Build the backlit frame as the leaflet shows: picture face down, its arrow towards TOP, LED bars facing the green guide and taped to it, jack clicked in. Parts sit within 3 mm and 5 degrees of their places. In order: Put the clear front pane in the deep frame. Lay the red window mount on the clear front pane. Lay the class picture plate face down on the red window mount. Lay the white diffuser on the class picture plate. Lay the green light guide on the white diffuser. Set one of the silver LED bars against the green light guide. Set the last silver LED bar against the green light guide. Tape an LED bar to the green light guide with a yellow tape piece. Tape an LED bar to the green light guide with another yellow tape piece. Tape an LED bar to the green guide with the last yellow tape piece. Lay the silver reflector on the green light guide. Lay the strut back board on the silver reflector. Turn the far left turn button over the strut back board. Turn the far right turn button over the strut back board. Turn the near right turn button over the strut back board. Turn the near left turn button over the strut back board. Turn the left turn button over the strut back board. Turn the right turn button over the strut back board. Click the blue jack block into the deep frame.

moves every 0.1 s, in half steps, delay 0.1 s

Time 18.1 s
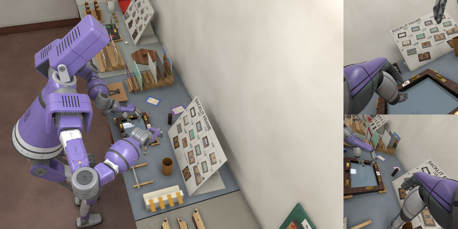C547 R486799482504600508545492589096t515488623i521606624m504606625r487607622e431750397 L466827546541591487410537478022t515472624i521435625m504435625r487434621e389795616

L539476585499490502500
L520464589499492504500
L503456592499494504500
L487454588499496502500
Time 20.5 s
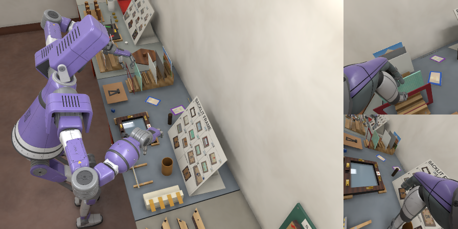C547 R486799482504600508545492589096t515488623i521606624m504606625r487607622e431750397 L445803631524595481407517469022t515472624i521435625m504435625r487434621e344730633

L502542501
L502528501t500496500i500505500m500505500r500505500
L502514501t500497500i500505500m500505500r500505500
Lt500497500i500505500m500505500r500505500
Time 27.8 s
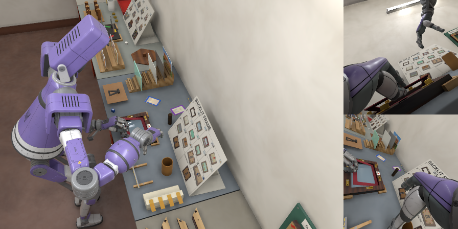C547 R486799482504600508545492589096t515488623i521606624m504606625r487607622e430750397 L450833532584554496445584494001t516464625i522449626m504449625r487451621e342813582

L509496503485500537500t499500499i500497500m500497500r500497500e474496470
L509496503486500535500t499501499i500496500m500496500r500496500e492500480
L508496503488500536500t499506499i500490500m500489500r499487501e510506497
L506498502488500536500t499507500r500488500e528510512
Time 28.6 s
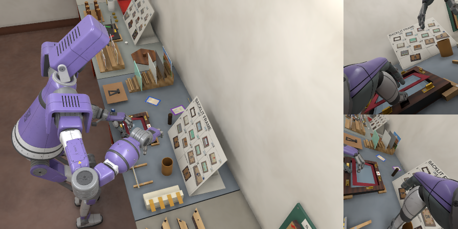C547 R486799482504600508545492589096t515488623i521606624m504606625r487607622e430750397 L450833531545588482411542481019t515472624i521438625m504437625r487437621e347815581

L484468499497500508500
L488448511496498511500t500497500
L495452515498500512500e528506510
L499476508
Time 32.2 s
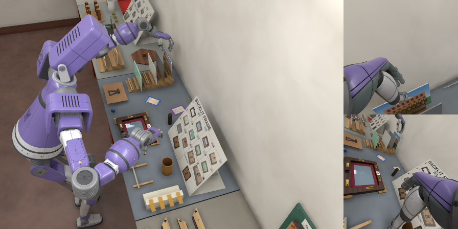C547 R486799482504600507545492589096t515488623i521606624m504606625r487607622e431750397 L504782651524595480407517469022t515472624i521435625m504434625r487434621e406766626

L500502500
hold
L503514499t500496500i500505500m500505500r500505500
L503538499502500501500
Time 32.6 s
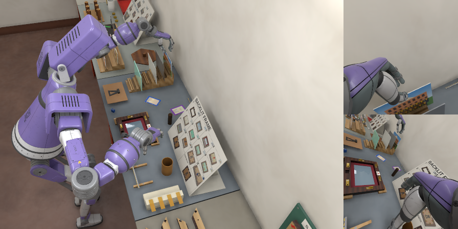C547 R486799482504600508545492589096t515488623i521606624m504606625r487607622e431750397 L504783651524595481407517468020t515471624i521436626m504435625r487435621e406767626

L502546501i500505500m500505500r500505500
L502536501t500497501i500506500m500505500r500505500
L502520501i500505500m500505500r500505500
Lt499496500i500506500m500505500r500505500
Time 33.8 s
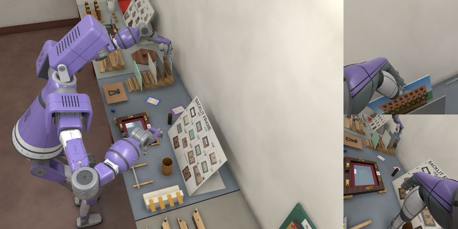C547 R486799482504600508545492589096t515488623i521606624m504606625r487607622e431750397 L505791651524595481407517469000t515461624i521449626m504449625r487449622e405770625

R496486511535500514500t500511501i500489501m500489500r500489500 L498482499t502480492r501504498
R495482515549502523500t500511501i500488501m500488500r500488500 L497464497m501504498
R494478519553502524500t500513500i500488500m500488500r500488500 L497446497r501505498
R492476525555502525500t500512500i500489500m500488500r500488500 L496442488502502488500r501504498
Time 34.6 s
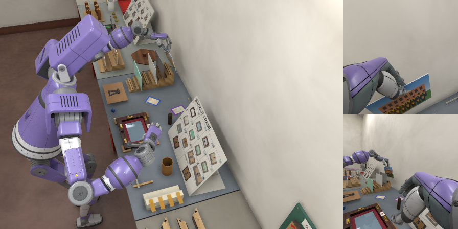C547 R481788495476566572556449565046t515516624i521577626m504578625r488578622e420784405 L504775639551584480415546475000t515461624i522449626m504449624r488451621e394778627

R483480545553498524500t500509500i500494500m500493500r500495500 L478480397481526456500
R483482543552498526500t500504500i500494500m500495500r500495500 L472488402476530460500
R484486541554498527500t500503500i500496500m500496500r500497500 L466494402472534463500
R486490535552498526500t500500499i500498500m500499500 L460500406469534468500
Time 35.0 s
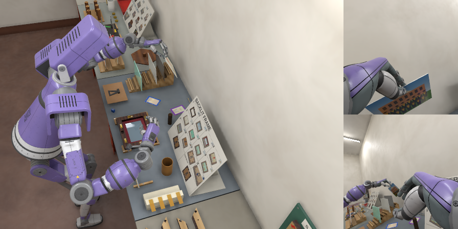C547 R477783505466527590566439543030t515524624i521569626m504569625r488570622e415801419 L498771616566561455427566483000t515461624i522449626m504449624r488451621e384791621

R488494530552496526500t500508498i500495499m500497499e469560574 L456506407467536472500
R492498523552496526500t500502500i500499500m500499500r500499500 L454512412467536474500
R494502517552498528500t500505499i500496499m500498499e459556596 L451516409463538477500
R496502511539498522500t501513497i500492498m500496499e465542585 L449518413462536483500i498513495m500502499r500502499
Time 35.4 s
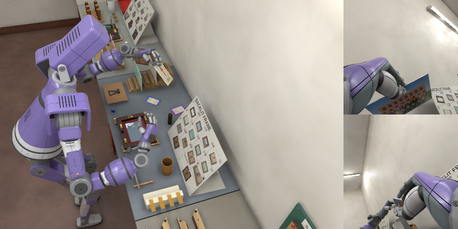C547 R475780510463483591578441521024t515528624i521566625m504567625r488568622e407814437 L488771596559534427436575483000t515461624i522449626m504449624r488451621e381805607

R498502506t500499501i500502500m500501500 L446522410461534485500
R500500500506500502500m500502501 L448524411460530486500
L449526409461528491500
L449526407461526495500
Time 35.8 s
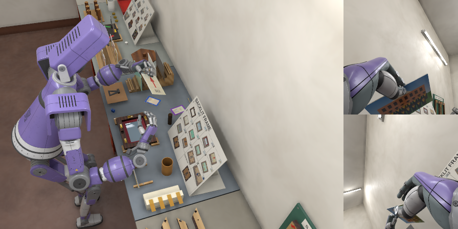C547 R475780511463472589581443515024t515528624i521567625m504567625r488568622e405817444 L475775576543504410439575474000t515460624i521448626m504449624r487451621e377816588

R499500502498500499500 L451524409461524497500e459524427
Rt500499500 L451526407460520501500e448516434
R500500500 L451528407461516504500e447514421
L462520430470512502500
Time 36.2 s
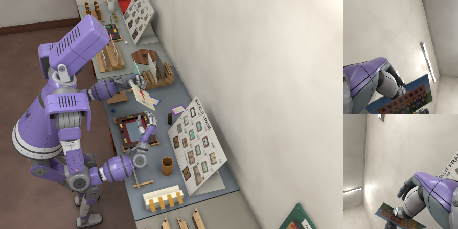C547 R475780511463473589581443516026t515527625i521567625m504567625r488568622e405817443 L464780555530477407434565463000t515460624i521448626m504449624r487451621e366820571

L482508466485506501500
hold
hold
L502500501t501481492i499514494
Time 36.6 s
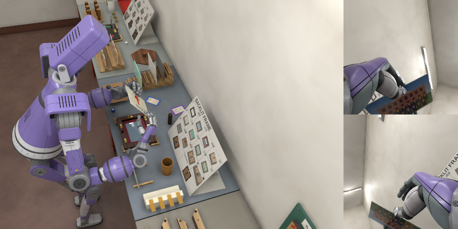C547 R475780511463473589581443516026t515526624i521567625m504567625r488568622e405817443 L462781551527471408433562460000t515460624i521448626m504449624r487451621e364821567

L501500498
hold
L501502498
hold
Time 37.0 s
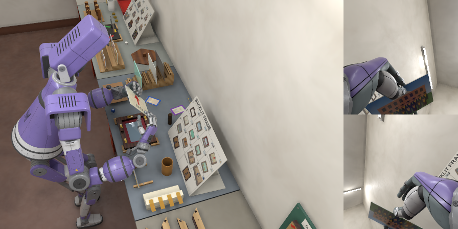C547 R475780511463473589581443516026t515526624i521567625m504567625r488568622e405817443 L462781551527471408432562460000t515460624i522448626m504449624r487451621e364821567

hold
hold
R490512516507502504500
R481524530513504506500
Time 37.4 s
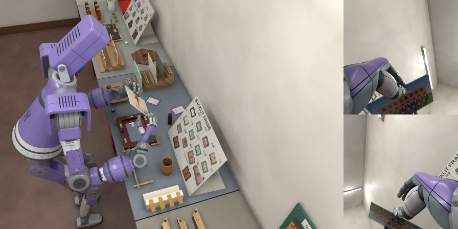C547 R474781512464471589581444514026t515526624i521567625m504567625r488568622e403817445 L462781551527471408432562460000t515460624i522448626m504449624r487451621e364821567

R480520535511504506500
R487508533
R490500530502500501500
R491498527
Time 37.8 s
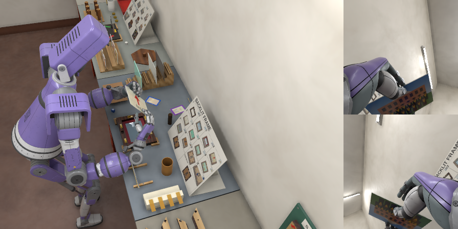C547 R471783519467465588583445510026t515526624i521567625m504567625r488568622e399819452 L462781551527471408432562460000t515460624i522448626m504449624r487451621e364821567

R495498515
hold
hold
R500500500
Rt500503500i500498500m500497500r500497500
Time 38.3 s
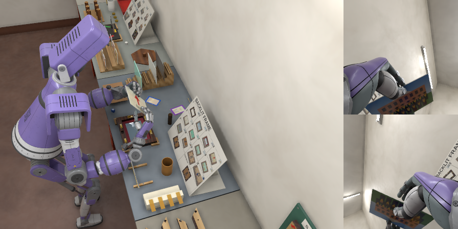C547 R470783521467465588583445510026t515526624i521567625m504567625r488568622e399820453 L462781551527471408432562460000t515460624i522448626m504449624r487451621e364821567

Rt500506500i500496500m500495500r500495500 Lt500481492i498515494m500501500
Ri500496500m500495500r500495500
Rt500505500i500496500m500495500r500495500
Rt500505500i500495500m500495500r500495500
Rt500505500m500495500r500495500
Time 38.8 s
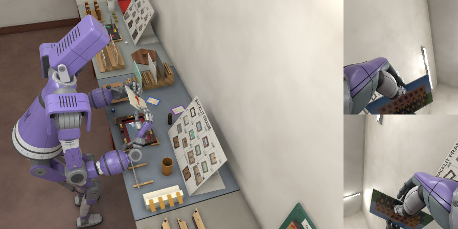C547 R470783521466465588583445510014t515533625i521563625m504561625r488561622e399820453 L462781551527471408432562460000t515460624i521448626m504449625r487451621e364821567

Rt500505500i500495500m500495500r500495500
Rt500505500i500495500m500495500r500495500
Rt500505500i500495500m500495500r500495500
Rt500505500i500495500m500495500r500495500
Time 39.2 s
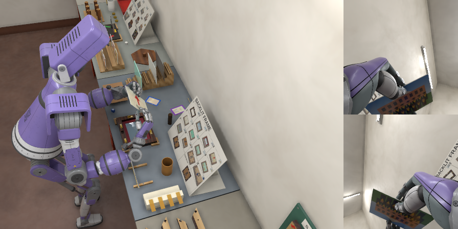C547 R470783521467465588583445510002t515539625i521556625m504555626r488555622e399820453 L462781551527471408432562460000t515460624i521448626m504449625r487451621e364821567

Rt500501500i500495500m500499500
Rt501508497i500497498m500498498r500498499
Rt501517493i499494496m500496497r500497499
Rt502523490i499491495m500494497r501496498
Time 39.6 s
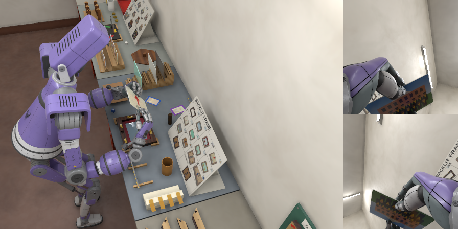C547 R470783521466465588583445510000t515540625i521553625m504553625r487553622e399820453 L462781551527471408432562460000t515460624i521448626m504449625r487451621e364821567

Rt502520491
Rt502519492 Lt500485494i499512495r500501500
Rm501494497 Lt500495499i500504499m500501500r501500500
Rr500497499 Lt500501500i500499500m500499500r500499500
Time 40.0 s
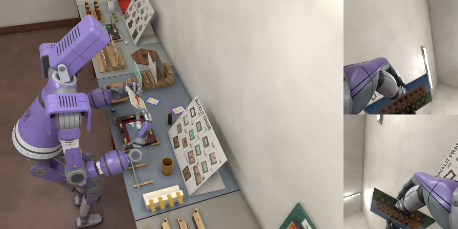C547 R470783521466465588583445510000t515542624i521554625m503553625r488552622e399820453 L462781551527471408432562460000t515460624i521448626m504449625r487452621e364821567

Lt500501500m500498500r500498500
Lt500501499i500498500m500497500r499497500
Lt500501499i500495501m500497500r500497500
Lt499504499i500488501m500494500r500492500
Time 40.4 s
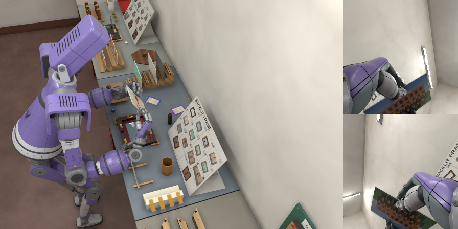C547 R470783521467465588583445510000t515542624i521554625m504553625r487551622e399820453 L462781551527471408432562460002t516464625i521448626m504447625r487449621e364821566

Lt499510499i500483498m500489500r500490500
Lt499510500i500487498r500489500
Lt500505501i500494499r500491501
Lt500500501i500500501
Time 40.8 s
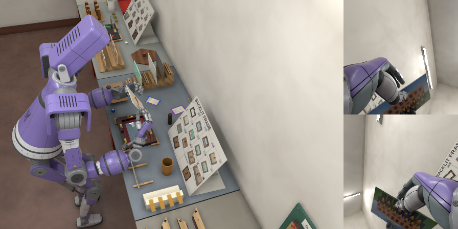C547 R470783521467465588583445510000t516542624i521555625m504552625r488550621e399820453 L462781551527471408432562460024t515473624i521433625m504436625r487438621e364821566

Li500502500m500499500
L499500502t500498500
L496500511
L492498525
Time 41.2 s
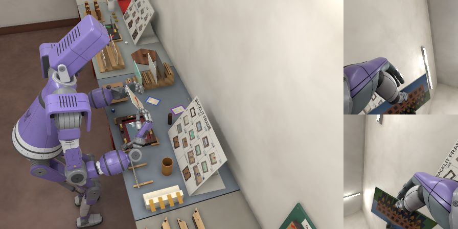C547 R470783521467465588583445510000t516542624i521555625m504552625r488550621e399820453 L462781551527471408433562460023t515472625i521435625m504435625r487434622e364821567

L486496540
L485496550
L488498534
hold
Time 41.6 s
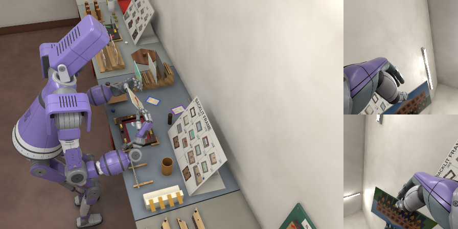C547 R470783521466465588583445510000t516542624i521555625m504552625r488550621e399819453 L459780560527471408433562460022t515472625i521435625m504435625r487434622e362820571

L500500500
hold
hold
hold
hold
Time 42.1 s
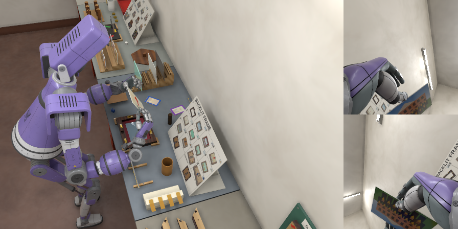C547 R470783521466465588583445510000t516542624i521555625m504552625r488550621e399819453 L459780560527471408432562460022t515472625i521435625m504435625r487434622e362820571

L499498502
hold
Rt500519492i499488495m500496498
hold
hold
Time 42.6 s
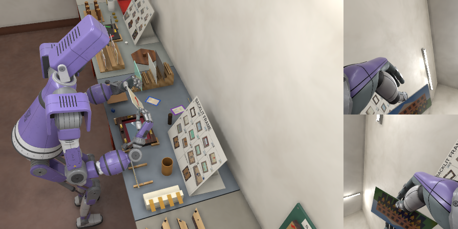C547 R470783521466465588583445510000t515542624i520555625m504552625r488550621e399820453 L459780561527471408432562460022t515472625i521435625m504435625r487434622e362820571

Re503498491
Re510494478
Re512492470
R499498504489504496500 L498502506514500503500
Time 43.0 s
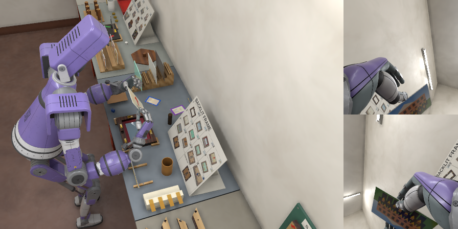C547 R470783521466465588583445510000t515542624i520555625m504552625r488550621e400818449 L459780561527471408433562460022t515472625i521435625m504435625r487434622e362820571

R493492508467510491500e498488457 L497502516537500510500
R489490515456518485500e495482446 L493502527552500514500
R488492521456524479500 L488506534557500513500
R489496526458528473500 L486510540559500514500e473448611
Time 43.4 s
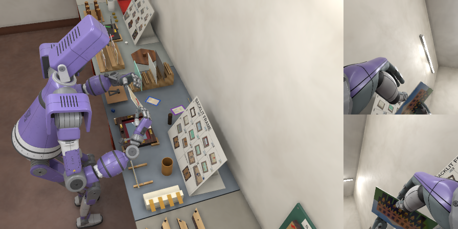C547 R469783525476495597578440516000t515542624i520555625m504552625r488550621e400815438 L457782566528506404427566483022t515472625i521435625m504435625r487434622e358814590

R488502528463530471500 L486514542558498516500
R485508531466530469500 L485516544556498515500
R481516530469532468500 L485516544557500513500
R476524528474536466500e505474460 L487518544557500513500
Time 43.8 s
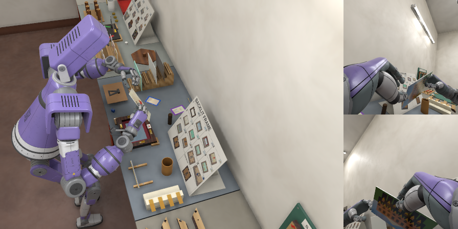C547 R467786532501524597567428517000t515542624i520555625m504552625r488550621e401810429 L454787576526549417420559510022t515472625i521435625m504435625r487434622e353801611

R470530526476536464500e536460445 L488518542557500513500
R464540519477538467500e524472462 L488520540559498514500
R462550512479540468500e462506506 L490520537558498516500
R454562510481544468500 L488520536558498516500
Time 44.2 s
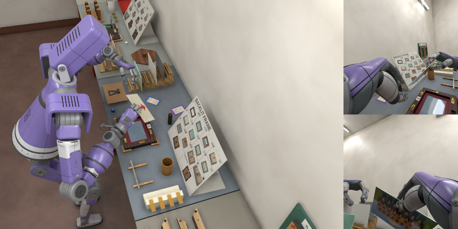C547 R460795535536536586551415514000t515542624i520555625m504552625r488550621e401806423 L451793586519582447414541532022t515472625i521435625m504435625r487434622e351784625

R447568505483544469500 L486520535557500513500
R441574501485544470500 L489520532559500514500
R440578497487544470500 L492520529556498515500
R450562498491536476500 L494516523545498511500
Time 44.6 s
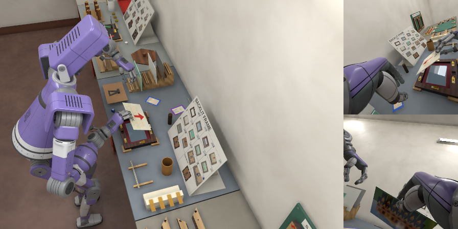C547 R451809535566533567536407510000t515542624i520555625m504552625r488550621e389809428 L449798593511598481411518543022t515472625i521435625m504435625r487434622e352771631

R475528500 L496506511521500505500
R496508501499504497500
hold
hold
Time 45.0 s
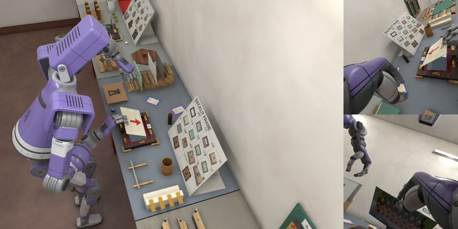C547 R446814535576529558530405508000t515542624i520555625m504552625r488550621e383810434 L448799596507600496411508544022t515472625i521435625m504435625r487434622e355766634

hold
R506526502496496492500
R509550503494494485500
R508552503496496486500
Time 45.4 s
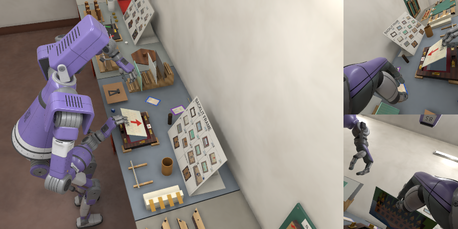C547 R447820535576526559525404511000t515542624i520555625m504552625r488550621e387811434 L448799596507600496411508545022t515472625i521435625m504435625r487434622e355766634

R504544499499500489500t500518492r500498499
R504528493502500494500
R508516488499500496500
R507512492494500494500 L500500500
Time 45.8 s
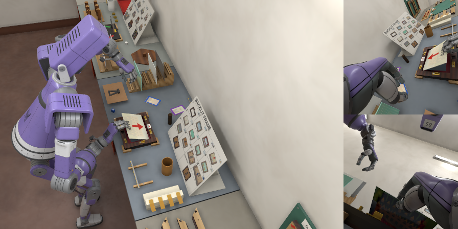C547 R448826534578522559519402511000t515542624i520555625m504552625r487550621e391813435 L448799596507600496411508545022t515472625i521435625m504435625r487434622e355766634

R504516501489500494500
R502516507489500494500
R499516508489502496500e507502504
R499518508488500511500e494498500
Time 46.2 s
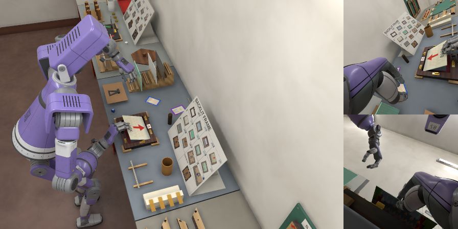C547 R449830535579523557515403519000t515542624i520555625m504552625r487550621e392813436 L448799596507600496411508545022t515472625i521435625m504435625r487434622e355765634

R502520507489500526500e479494495
R499512502494500519500e480496495
R502504501497500508500e492498499
hold
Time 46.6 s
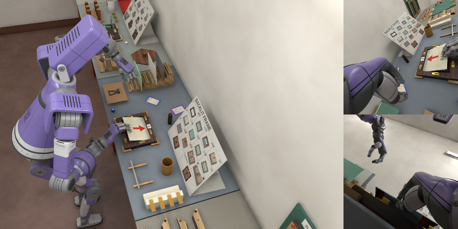C547 R449833535575535556526406524000t515542624i520554625m504552625r487550621e389812435 L448799596507600496411508545022t515472625i521435625m504435625r487434622e355766634

hold
Rt499519492m501497499
Re522502497
Re541502491
Re550502490
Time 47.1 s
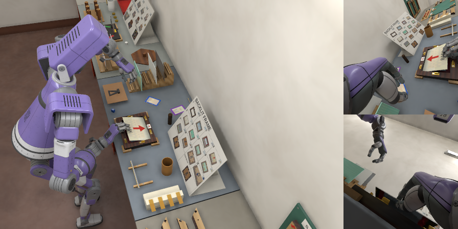C547 R449833535575535556526407524000t515542624i520554625m504553625r487550621e393812434 L448799596507600496411508545022t515472625i521435625m504435625r487434622e355766634

R504500501499500502500t499515494i500491497m500497499e547500493
R506498502495500515500t500506498i500497499m500499500r500499500e521494488
R506496502490500528500t500499500i500501500m500501500r500501500
R508496503488500534500t500499500 L500502500
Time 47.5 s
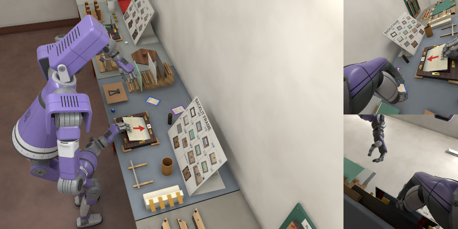C547 R449833536572543555533410527000t515540624i520554625m504553625r487550621e396811431 L448799596507600496411508545022t515472625i521435625m504435625r487434622e355765634

R509496503488500536500t500499500i500502500m500502500r500502500e466494495
R508494503489500539500t500499500i500503500m500503500r500503500e466496501
R506494502489500539500t500496499i500506500m500506500r500506500e473500506
R505496504488500536500t500493499i500506500m500507500r500509500
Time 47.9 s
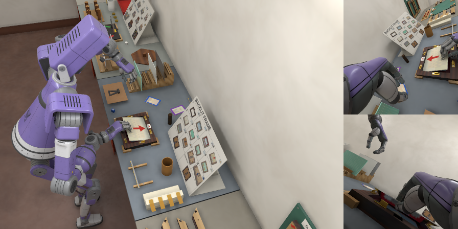C547 R450833536557565550556425534004t515537625i520557625m505556625r487553621e389810431 L448799596507600496411508545022t515472625i521435625m504435625r487434622e355766634

R505498504488500536500t500493499i501504500r500509500
R502500501488500536500t500496500e552506501
R496500499488500536500i501501501
R486490497492500525500t500501501
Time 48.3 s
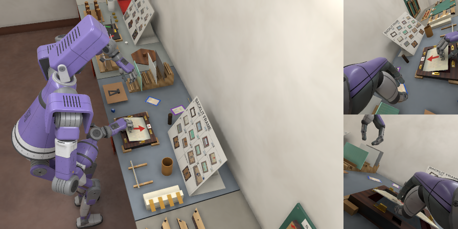C547 R450833536537582543574446539017t515530624i521562625m504562625r487563621e398812432 L448799596507600496411508545022t515472625i521435625m504435625r487434622e355766634

R479478493
R489460488497500508500
R501452485496500511500
R503470491
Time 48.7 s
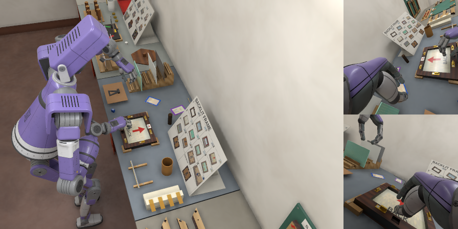C547 R447826534528587540579455541016t515531625i521562626m504562625r487563621e401812431 L448799596507600496411508545022t515472625i521435625m504435625r487434622e355766634

hold
hold
R525508489510496489500 L524488534494486498500
R550514477520492477500 L550478565487472495500
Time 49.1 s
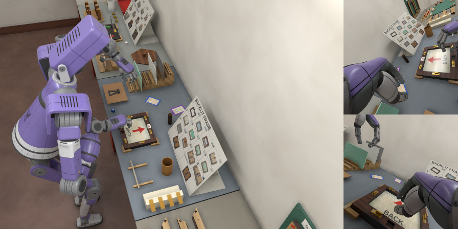C547 R448824533527587541580456541016t515532625i521562626m504562625r487563621e402810429 L448799597507600496410509543022t515472625i521435625m504435625r487434622e355766634

R558516471524490472500 L555476574484468497500
R561514470525488470500e474472464 L553478573484468497500
R565510465523486470500e451488488 L550478572487468495500
R568502462521484469500e416516531 L548482571489468496500
